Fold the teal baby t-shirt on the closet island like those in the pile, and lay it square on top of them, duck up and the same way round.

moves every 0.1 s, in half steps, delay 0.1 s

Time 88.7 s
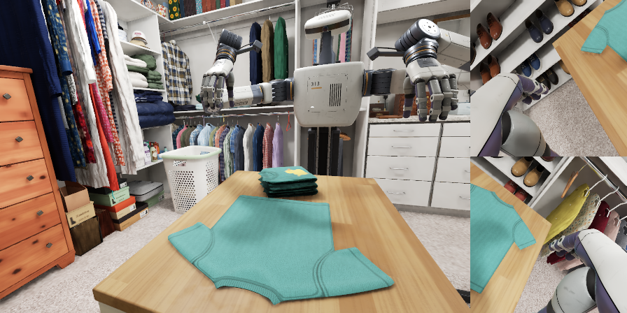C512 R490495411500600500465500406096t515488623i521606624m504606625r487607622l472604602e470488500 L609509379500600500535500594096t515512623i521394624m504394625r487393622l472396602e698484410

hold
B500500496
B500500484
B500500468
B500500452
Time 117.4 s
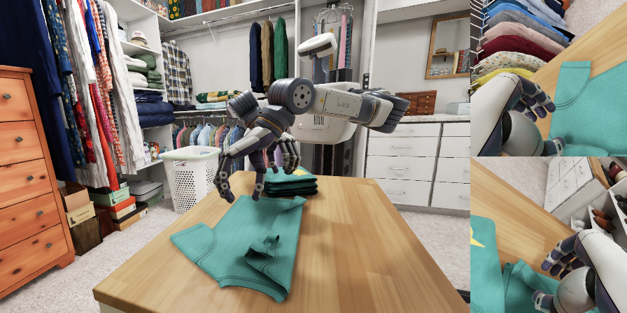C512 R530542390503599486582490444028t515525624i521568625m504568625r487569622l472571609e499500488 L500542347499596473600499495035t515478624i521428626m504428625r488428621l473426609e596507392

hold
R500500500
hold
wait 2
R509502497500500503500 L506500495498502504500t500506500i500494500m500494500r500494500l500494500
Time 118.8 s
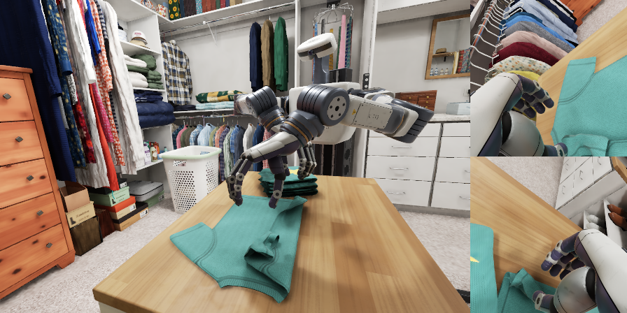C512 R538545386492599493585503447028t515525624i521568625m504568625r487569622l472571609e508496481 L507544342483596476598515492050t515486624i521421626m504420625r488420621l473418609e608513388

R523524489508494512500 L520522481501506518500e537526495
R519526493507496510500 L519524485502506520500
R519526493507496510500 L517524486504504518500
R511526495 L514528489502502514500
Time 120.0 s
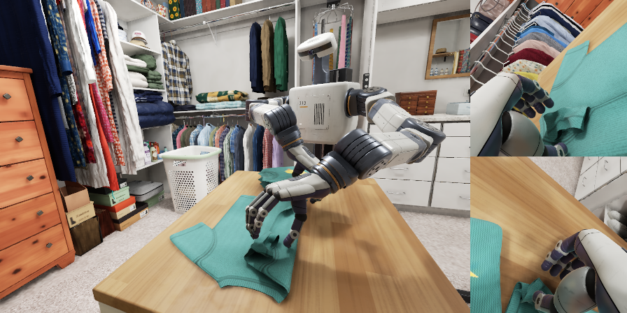C512 R545561384483599499586514451028t515525624i521568625m504568625r487569622l472571609e520502473 L513559336465591479594533488050t515486624i521421626m504420625r488420621l473418609e617526388

R489506505 L484506507
R481500507 L480500508
R480500508 L480500508
R481500507 L480500508
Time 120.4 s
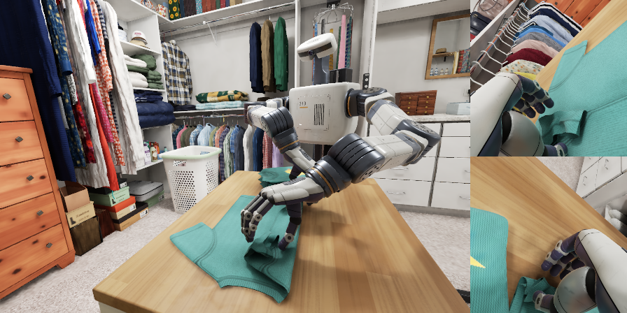C512 R542562385483599499586514451028t515525624i521568625m504568625r487569622l472571609e518505474 L510561337465591479594533488050t515486624i521421626m504420625r488420621l473418609e615527389

R483500505 L480500508
R484500507 L481500509
R483500508 L481500509
R483500508 L480500511
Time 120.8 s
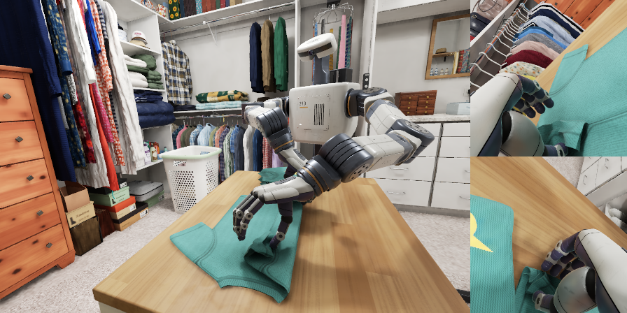C512 R539562386483599499586514451028t515525624i521568625m504568625r487569622l472571609e516505476 L506561338465591479594533488050t515486624i521421626m504420625r488420621l473418609e612527390

R481500507 L479500509
R483500505 L480500508
R483500505 L480500508
R484500507 L481500509497498500500
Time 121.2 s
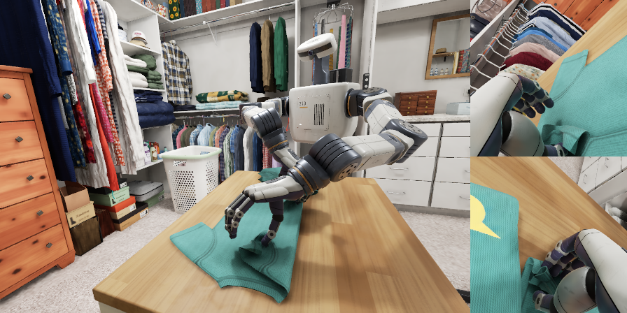C512 R535562387483599499586514451028t515525624i521568625m504568625r487569622l472571609e513505477 L502561340465591479594533488050t515486624i521421626m504420625r488420621l473418609e609527391

R483500508 L480500511
R483502508 L480500511497498500500e490490501
R481504507 L479500509499498499500e486490505
R481504507 L480500508497496497500e487490504
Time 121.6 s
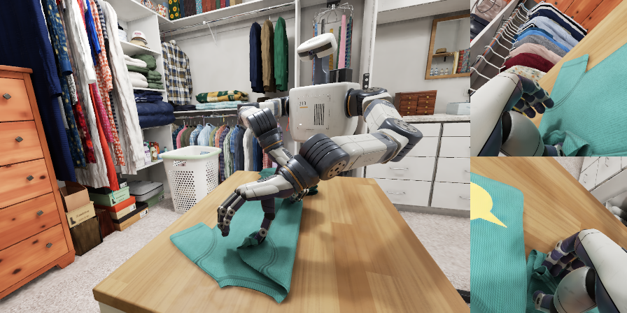C512 R532562389483599499586514451028t515525624i521568625m504568625r487569622l472571609e511505478 L498561342465591477594533488050t515486624i521421626m504420625r488420621l473418609e606526392

R483504505 L480502511
R483502505 L481502509497498500500
R483502505500498497500 L481502509497498500500
R481500507 L481500509497496500500
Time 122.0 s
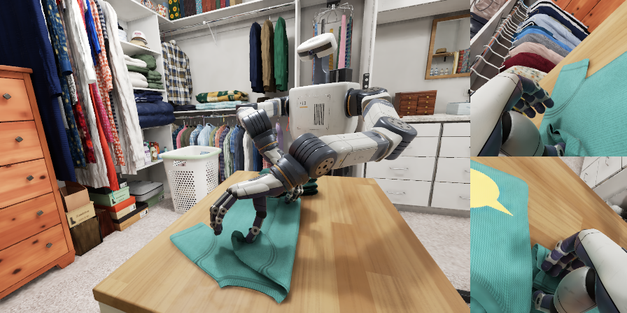C512 R529563390484599499586514452028t515525624i521568625m504568625r487569622l472571609e510506479 L494561344467591475594532490050t515486624i521421626m504420625r488420621l473418609e603525392

R481502507500498497500 L480500511496496498500
R481500507501498499500 L480500511
R483502505501496499500 L480502511499498499500
R483500505500498497500 L481502509499496499500
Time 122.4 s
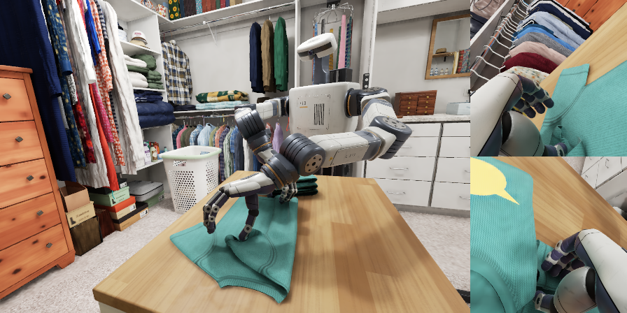C512 R525563391485599499587513453028t515525624i521568625m504568625r487569622l472571609e508506480 L491561345468591472595531491050t515486624i521421626m504420625r488420621l473418609e601524393

R483502505502498496500 L480502511
R481500507 L480500511497498500500
R483500505501498499500 L480498511497498500500
R484490504 L486492508
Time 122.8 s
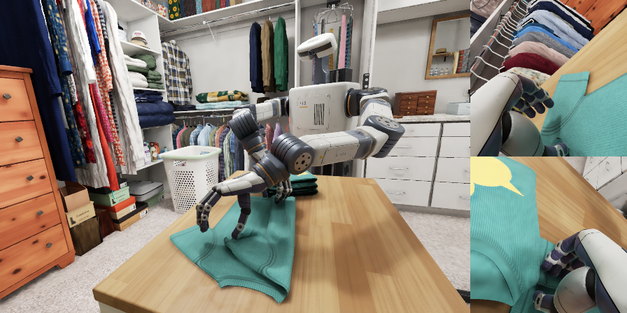C512 R521563392487599500588511454028t515525624i521568625m504568625r487569622l472571609e508507481 L486562348469590470595530492050t515486624i521421626m504420625r488420621l473418609e597524395

R487478501 L488482511
R489466500499500499500 L491472514
R489462500499502499500 L492466515499500499500
R484458504497508497500e480474516 L495462515500498494500
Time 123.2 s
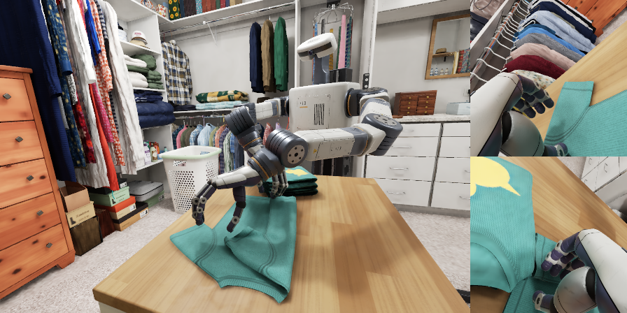C512 R519559392488599499588510455028t515525624i521568625m504568625r487569622l472571609e508506481 L485558350469590470595530493050t515486624i521421626m504420625r488420621l473418609e596522395

R484456507493512496500 L500460517500496492500
R483454508492516494500 L502456517500496489500
R484456509492516494500 L504456518500496489500
R483456508493516496500 L505458517500498489500
